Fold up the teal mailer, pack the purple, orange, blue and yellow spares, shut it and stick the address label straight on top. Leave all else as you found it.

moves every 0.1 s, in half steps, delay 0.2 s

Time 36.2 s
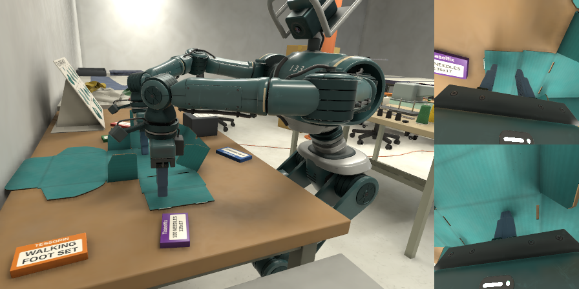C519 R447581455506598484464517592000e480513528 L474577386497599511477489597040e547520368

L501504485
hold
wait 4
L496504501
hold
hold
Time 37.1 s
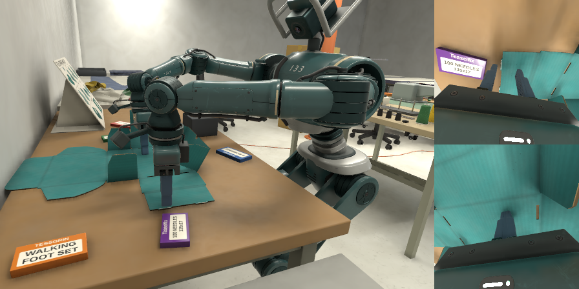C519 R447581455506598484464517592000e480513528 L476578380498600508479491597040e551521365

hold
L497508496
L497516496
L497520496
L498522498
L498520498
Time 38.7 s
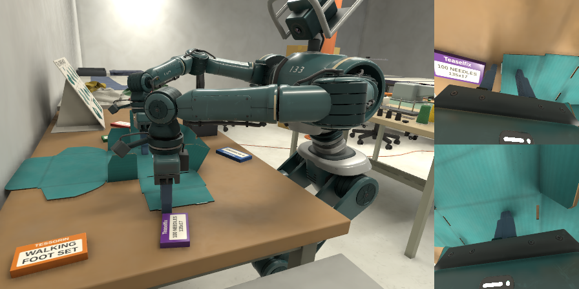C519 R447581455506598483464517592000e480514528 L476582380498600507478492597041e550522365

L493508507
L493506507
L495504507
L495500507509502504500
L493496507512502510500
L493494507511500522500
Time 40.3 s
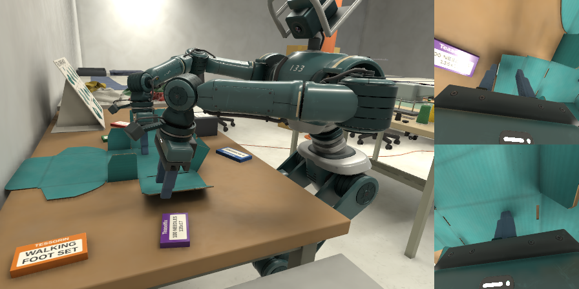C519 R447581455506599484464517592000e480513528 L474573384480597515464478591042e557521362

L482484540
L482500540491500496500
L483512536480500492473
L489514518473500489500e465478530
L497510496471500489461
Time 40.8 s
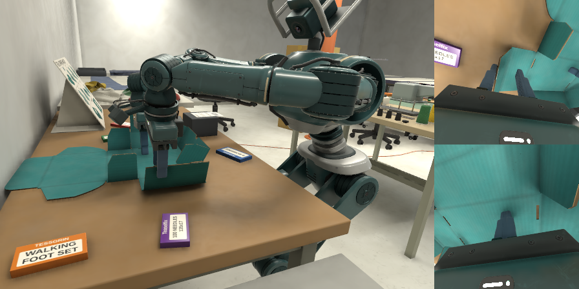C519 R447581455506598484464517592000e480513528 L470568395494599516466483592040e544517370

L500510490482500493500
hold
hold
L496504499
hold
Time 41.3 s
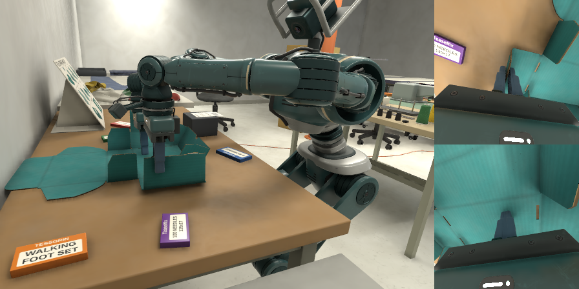C519 R447581455506598484464517592000e480513528 L470569396500600500465500594005e541514373

L497502496498500498500
L498492498495500497500
L496480501
L495472505493500495500
L494466509489498494500
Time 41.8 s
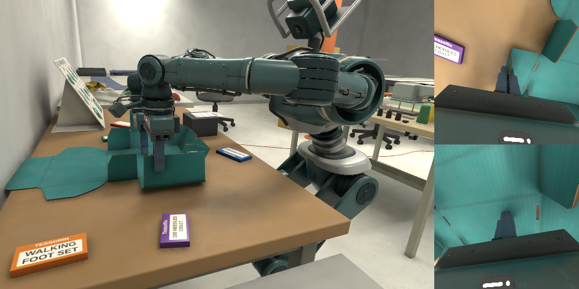C519 R447581455506598484464517592000e480513528 L470567396500600500466500594002e540513374

L491462516487498495500
L488460521487498495500
L487460527487500495500
L486462531487500495500
L484466534489498494500
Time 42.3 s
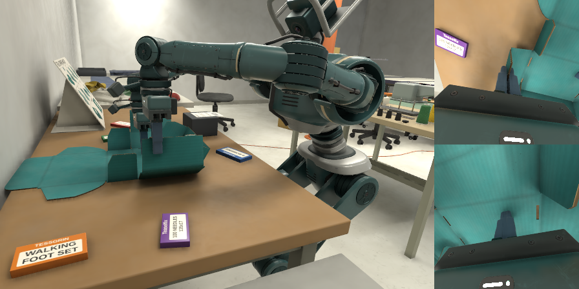C519 R447581455506598484464518592000e480513528 L468559401502600492466508594003e536508379

L484470534489498496500
L488480521
L493484507
hold
hold
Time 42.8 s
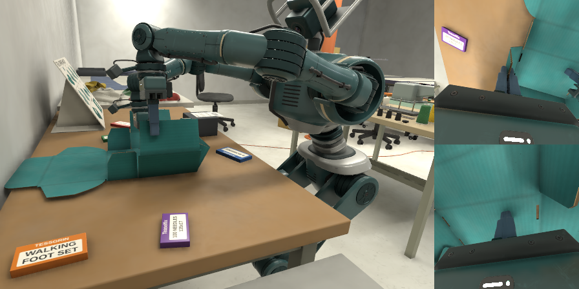C519 R447581455506598484464518592000e480513528 L465552410506599484466517593002e529504389

L505504473507502503518
L514506448515504505500
L519502435520502506500
L516492438520500506500
L509468462511500502500
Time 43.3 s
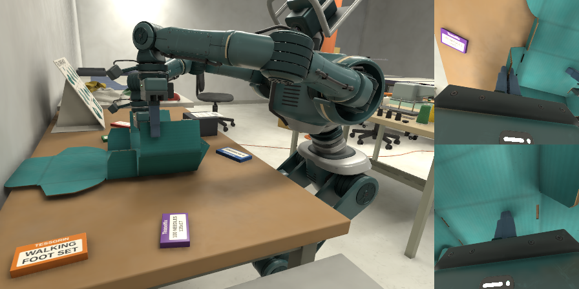C519 R447580455506598483464518592000e480513528 L467553404502600493467507594003e535506380

L493450487500500500537
L458470515
L425512521494502501500
L408532521495500503500
L410536520
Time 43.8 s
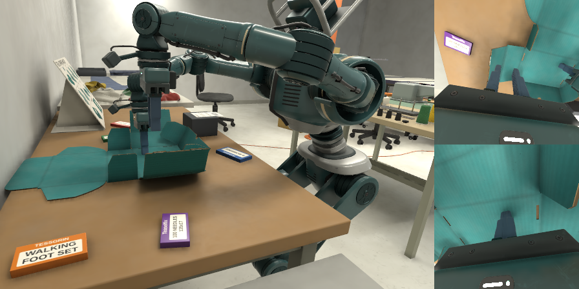C519 R447581455506598483464518592000e480513528 L465545400499600501467499594030e536504380

L416548519499500504500
R500534500502500500500 L428564517
R500534502504500507500 L453576510498500502500
R500534502507502515500 L473584506
R500534502510502518500 L488574500
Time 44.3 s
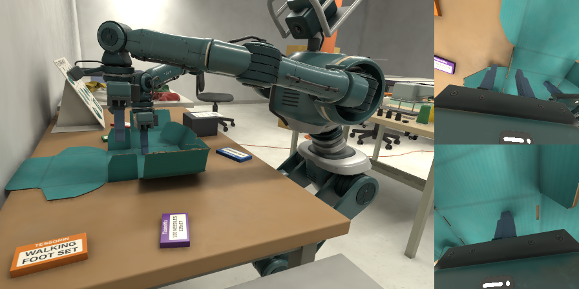C519 R447581455506598484464517592000e480513528 L444555405496600499467500594040e519510403

R500534500510502518500 L494556501500500502460
R500534500508504519500 L495534503
R500534500508504519500 L495516505
R500534500510502518500
R500534500510502518500 L496504501
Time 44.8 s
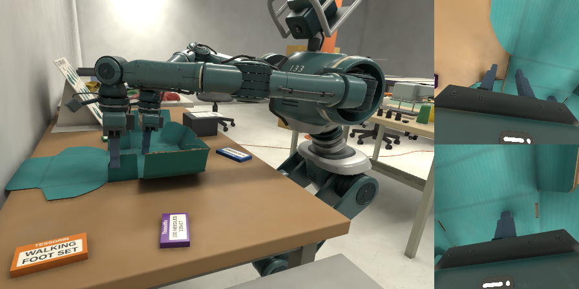C519 R447581455487599490465504593000e481506527 L441571407495600498467500594040e518518404

R500534500507502517500e509488474 L498500498497500505500
R500536500507502515500e509492476 L500498500496500511500
R500536500506502509500 L504496499494502520500e536478434
L509494502491500526500
L513492503490500531500
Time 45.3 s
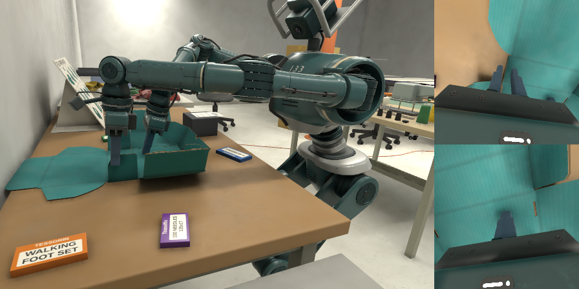C519 R447581455470595498467492594000e484501523 L441570407488599496467500594010e522516396

L515492501488500533500
L517496503488502531500
L517500503488502531500
L519504502488500531500
L519508502488500531500
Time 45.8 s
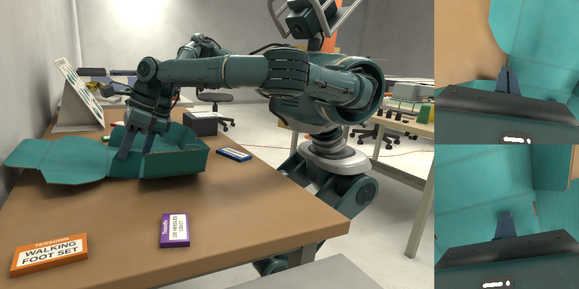C519 R447581455469595498468491594000e484501522 L445567409458590486467499594002e534511380

L521514504487502527500
L521522504490502520500
L524528505495500507500
L528536507
L532544508502500481500
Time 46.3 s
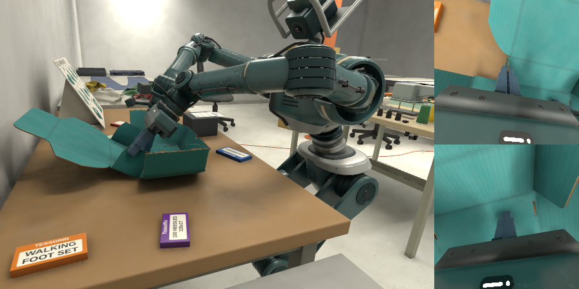C519 R447581455469595498468491594000e484501522 L450565411435572478467499594002e540511374

L535550509508500470500
R500536500502500498500 L534554507510500461500
L532556506510500459500
L532558506512500457500
L530562508514500456500
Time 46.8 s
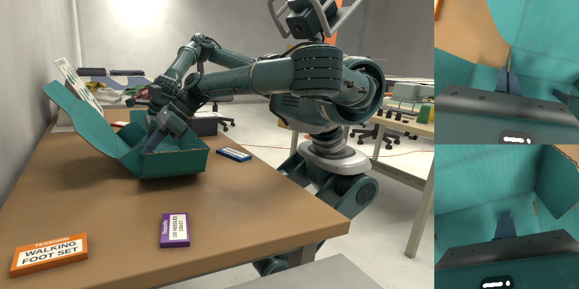C519 R447581455468595498468491594000e484501522 L458567414442579481467499594003e541510373

L523556503512500459500
L519552502509500463500
L510542500505500474500
hold
hold
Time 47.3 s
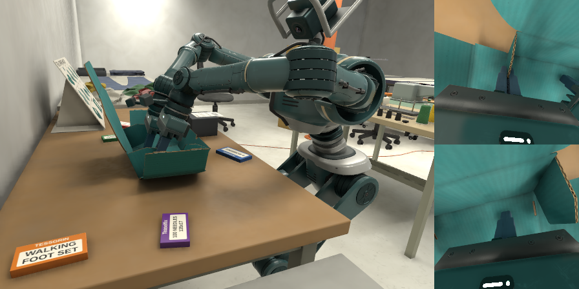C519 R447581455468595498468491594000e484501522 L464573416466594489467499595003e539511375

hold
L499542494
L503554495e496514501
L501554496
R500534500 L494542493
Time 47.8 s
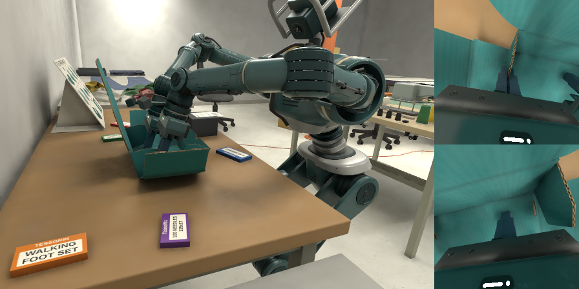C519 R447581455468595498468491594000e484501522 L465574416468594490467499595003e539512375

R500524500 L492532491
R502508502502500498540 L492524491
R513476505497500505540
R525442511492498512540
R530410516487498519538
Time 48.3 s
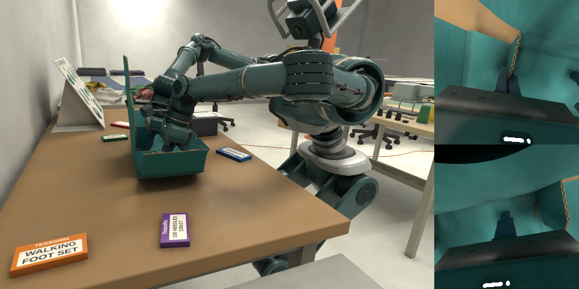C519 R447581455468595498468491594000e484500523 L466578417469595490468499595003e539512375

R533406524486500519500
R536420546486500519500
R534442569487498519500
R529476582489500518500e530460590
R522514579491500516500e510496582
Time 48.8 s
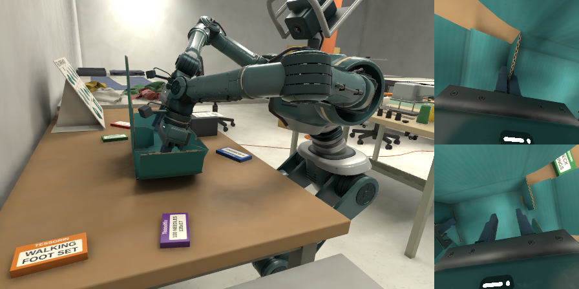C519 R457558464452587486468497595046e492480543 L466579416469595490468499595002e539513375

R506556548e479538547
R489586515498500502500e457568509
R472586493e455574491
R467564488
R469546490
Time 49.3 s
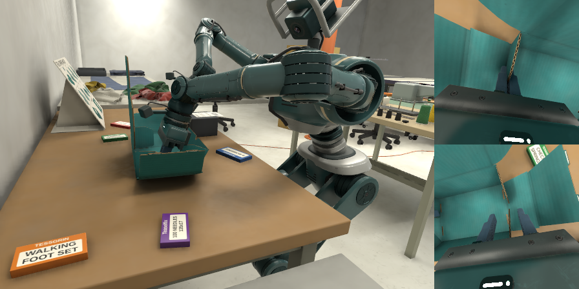C519 R460567477444581481467500594046e489486553 L466579416469595490468499595002e539512375

R475532489
R475522487
R471528486
R471530486
R473530487500500500460e489528486
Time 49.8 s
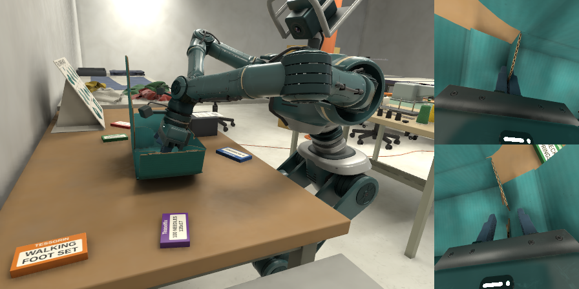C519 R451576473445581480467500594046e484496549 L466579416469595490468499595002e539512375

R484528491500502502460e489526488
R493526497501502504460e493518493
R498524498501502504465e494514493
hold
hold
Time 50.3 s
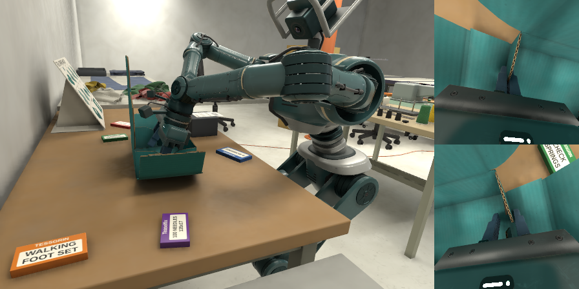C519 R447578471446582480467501594026e483498548 L466579416469595490468499595002e539513375

hold
hold
hold
L497510496499498496520
R500522498499498504500 L498506498
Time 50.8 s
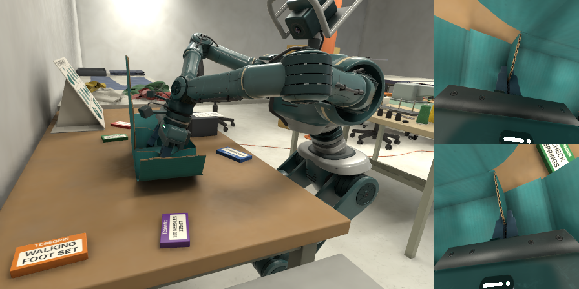C519 R447578471446582482468500595003e483499547 L466579416469595490468499595002e539513375

L496498499
L496486501
L498460500504500499500
L502432500506500501500
L507408494506500501500
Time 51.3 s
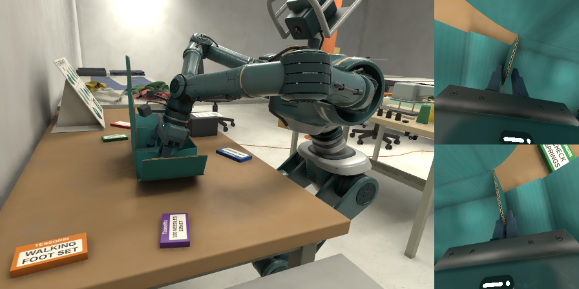C519 R447578471446582481467500595003e483499548 L466575416470595491467499594022e539511375

L512396487509500502500
L527410460509500502500
L541430429511500502500
L548456407513500502500e587502448
R498522500 L548480396514500499494e590516451
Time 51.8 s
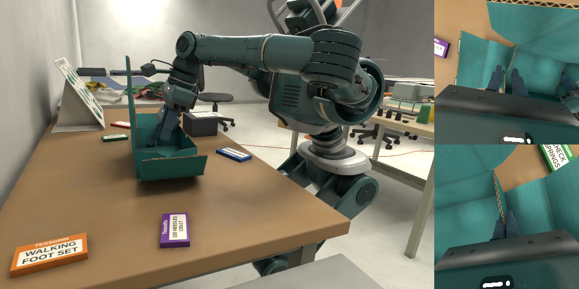C519 R447578471446582481467500594003e483499548 L471552410468595497467492594022e547505371

L545500391522502496500e585530458
L539520392529502494500e575540466
L525558423534504495500e554544477
L510592467536506499500
L494602509537504501500
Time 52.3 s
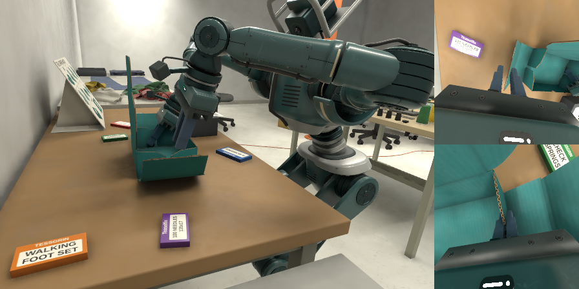C519 R447578471446582481467500594003e483499548 L483550383469593518468472591016e570510358

L484598542537502503500
L477576558530502506500
L477554558524500507500
L479528557518500507500
L482506551511500504512
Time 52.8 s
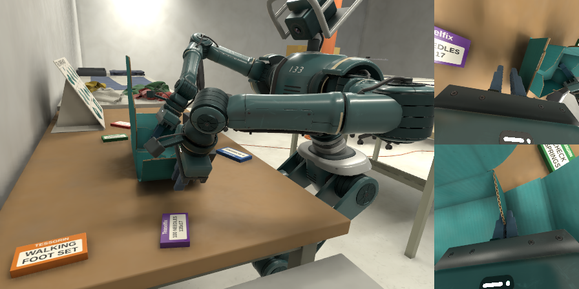C519 R447578471446582481467500594003e483499548 L480575391467581548473443577016e572524356

L487490535505498503500
L490482531501498506521
L491476518498494509500
L491474516494492511514e514482497
L492470520495490513500
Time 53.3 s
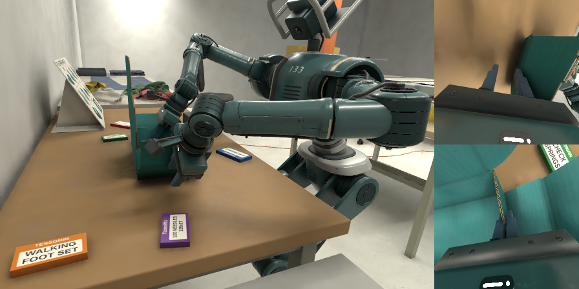C519 R447578471446582481467500594003e483499548 L477571399462577551474438574039e571525357

L489468525495490513500
L486468531495490513500
L484470540497490513500
L481476549497490513500
L480484551496490511500
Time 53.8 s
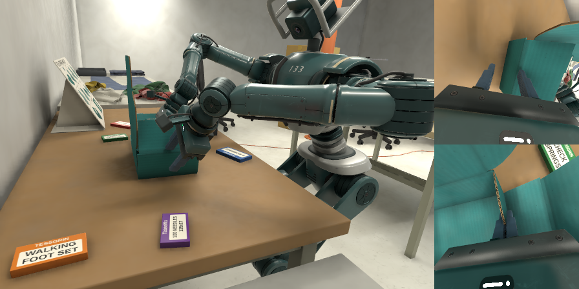C519 R447578471446582480467501594003e483499548 L475564406450575544474439575049e572521356

L479496549494490509500
L481508545491492508500
L487518535487494507500
L491524524480494504500e468486513
L493526514471496496500e459474519
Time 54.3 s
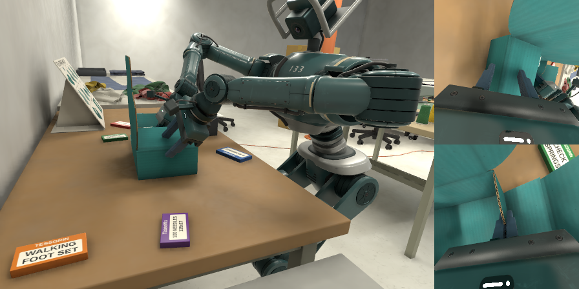C519 R447578471446582481467500594003e483499548 L470562420439572533474442577050e565517359

L495522507461498488500
L495526505454500483500
L495528505449500482500
L496528503449500480500
L498526498454500483500
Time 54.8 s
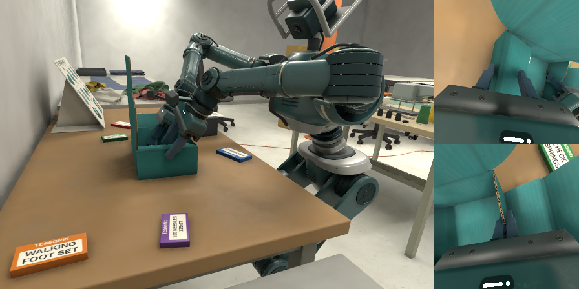C519 R447578471446582481467500594003e483498548 L469566422444583507469471591050e554511365

L500524492471500489500
L502522487491500494460
L502520481499500496460
L504518481500500498460
L505514483
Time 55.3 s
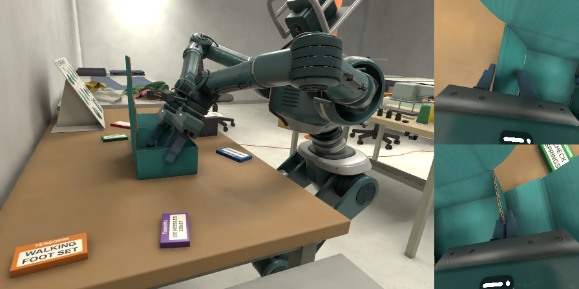C519 R447578471446582481467500594003e483498548 L470571421452587484468500595043e542506374

L503512485
L500512490
L500516492
L500518492
hold
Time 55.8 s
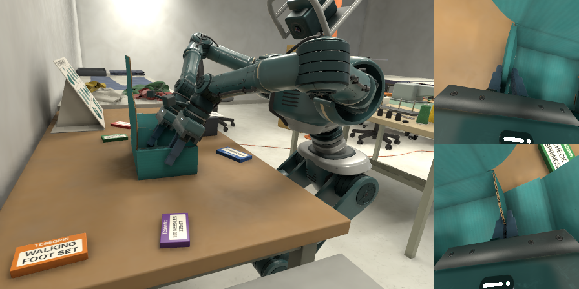C519 R447578471446582481467500594003e483499548 L471573419452586486468497595020e544508372

hold
hold
hold
L500514492495498497512
L502514489
L500524490
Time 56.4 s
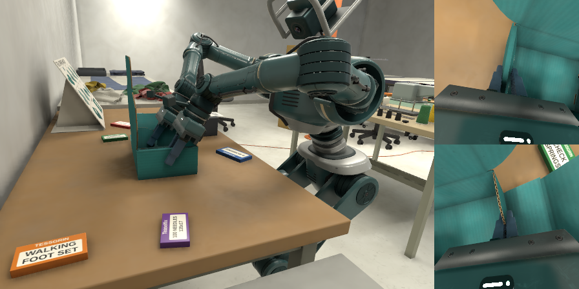C519 R447578471446582481467500594003e483499548 L471573419451586486468497595021e544508371

L499526496
hold
L499512494497500496476
L499504494
L500502490
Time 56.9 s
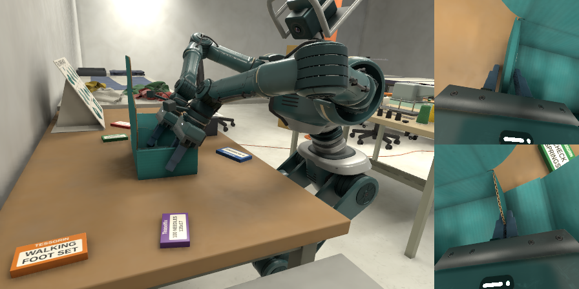C519 R447578471446582481467500594003e483498548 L471576418452586485467498595032e544509372

L500500488
L499500494
hold
hold
L498510498
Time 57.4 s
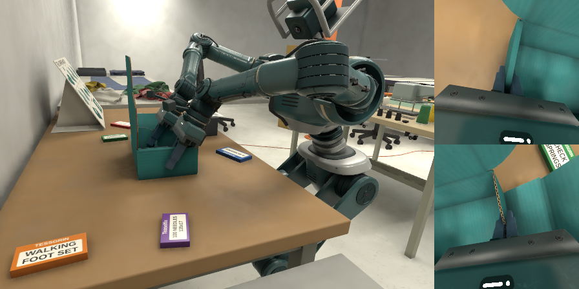C519 R447578471446582481467500594003e483498548 L471576417453587484467499594009e544509372

L497520496498500498500
L499528494493500497500e489502508
L499536494489500496500
L501538494489500494500
L503538493488498492500
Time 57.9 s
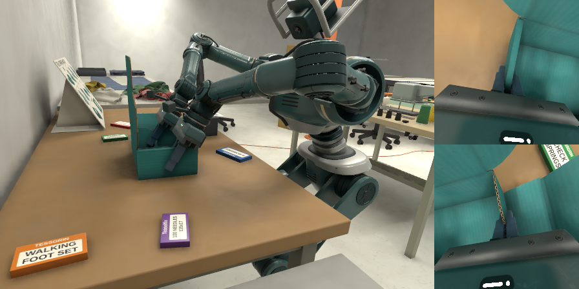C519 R447578471446582481467500594003e483499547 L471577417452586482467502595011e543509372

L503538493488498492500
L503536493488498492500
L503536493490496492508
L503536493490496492514
L502532491489496494500
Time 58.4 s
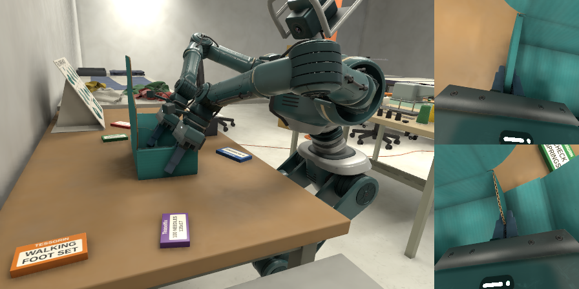C519 R447578471446582481467500594003e483499547 L471578417453586479469506595012e541509374

L500530492487496497500
hold
L497532496492498502500
hold
hold
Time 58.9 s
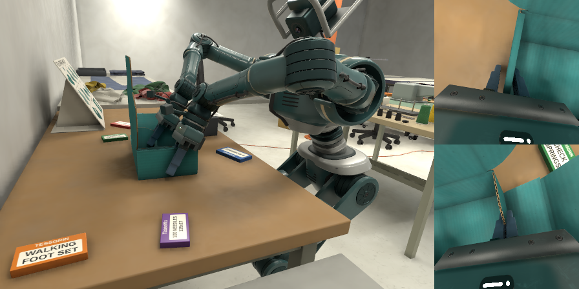C519 R447578471446582481467500594003e483499547 L472579416458587474468512594026e539508376

R496514499499500504520 L496520501505498505500
R495508497 L495512505514498509474
R498502498 L493506504515498511500
R500492500 L494504501510498508500
R500464500499500496500 L496506499505498505500
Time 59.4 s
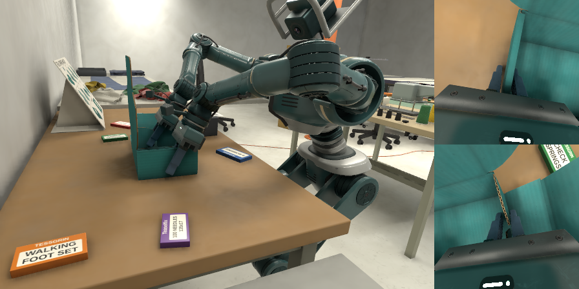C519 R446578470446582481467500594022e483499547 L471579417456588481468504595015e541509374

R500430502498500488500
R502402508498500480500
R502392518499498474500
R498412549498498472500
R489442586498498472500
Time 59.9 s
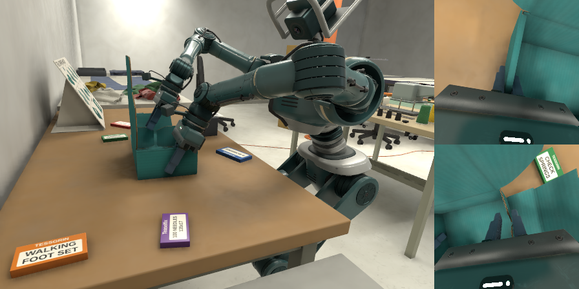C519 R447558472458588480467506594023e487491555 L471579418454587485468500595009e543510372

R479472608495498475500
R474492615493498475485e523532591
R467510619489498476500e526542587
R465524609483498477500e523550575
R475560577477496476500e513560554
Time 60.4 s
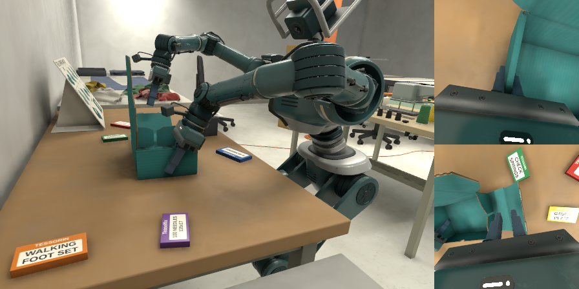C519 R442550500481594473468520593011e493498578 L471579418454587484467500595009e543510372

R488592533471496477500e500568533
R503604487469496480500e490564510
R516596456470498482500e487556498
R521576441473498487500e486546491
R519552441478500492500e487534488
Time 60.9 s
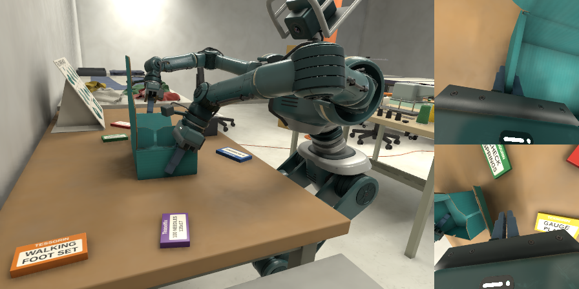C519 R440572506501586449472549582005e493514586 L471579418454588484467500595009e543510372

R518522445485500495500
R517498452489500496509
R511482465
R506478480498500500518
R507476482498502502500 L498506500
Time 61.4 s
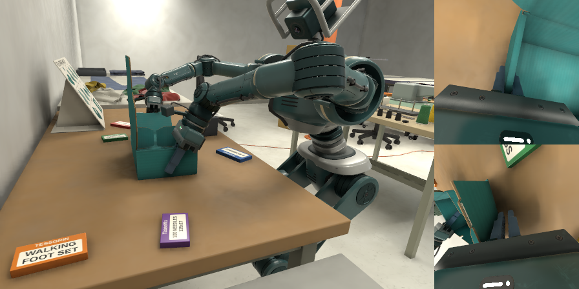C519 R444576493505578438474561575013e490519583 L471579417454588484467500594009e543510372

R509478482499504504518 L496506503499500504500
R507478482498506509500
R507476482497508513517
R506474480497510515500
R505468476495510515500e507472503
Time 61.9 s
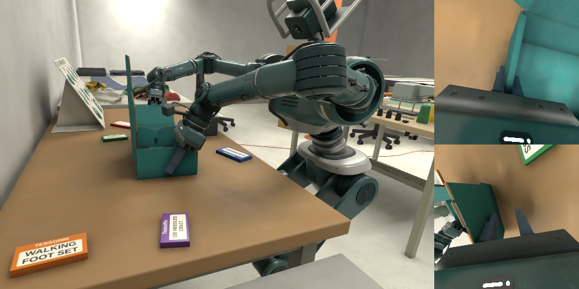C519 R445570490500577436475562574043e491516583 L471579417453587484468500595009e543510372

R508468468495510513500e504470497
R512468459496510511500
R517474452496510511500
R518482447496510511500
R516494448498508511500
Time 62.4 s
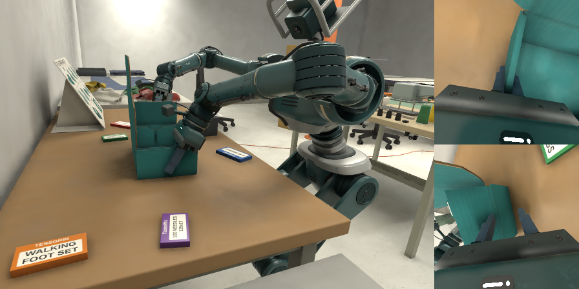C519 R449561480484573434474561575050e492508582 L471579417453587484468500595009e543510372

R515506452500508512500
R513516465505508513500
R510522478513506516500
R505522487527504515500e486480452
R501522494540502514500e486476440
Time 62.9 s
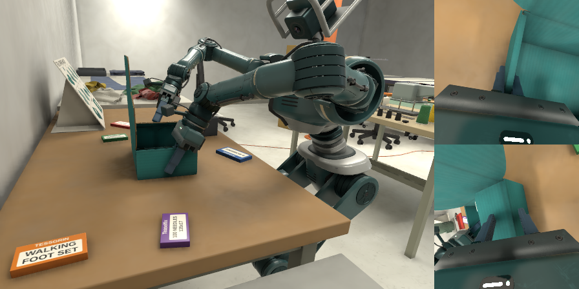C519 R452562470471572437473557578050e489501574 L471579417454587484467500595009e543510372

R499522496546500515500e490462422
R499522496551500518500
R500522498553500518500
R498522500548500515500 L500506500
R497520507528500509500
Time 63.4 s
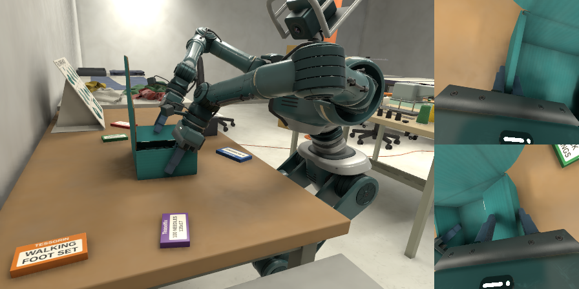C519 R453567468456585472467513594050e487490551 L471579417454587484467500595009e543510372

R497518513511500502460
R493516518502500500460
R493516518500502500461
R493514518
R495510513502500500500e495514513
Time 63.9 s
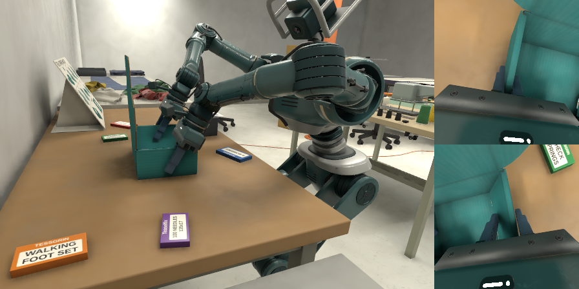C519 R452572470453586483467500594029e486490546 L471579418453587485468499595009e543510372

R496512511e490522512
R498516509e491520506
hold
hold
hold
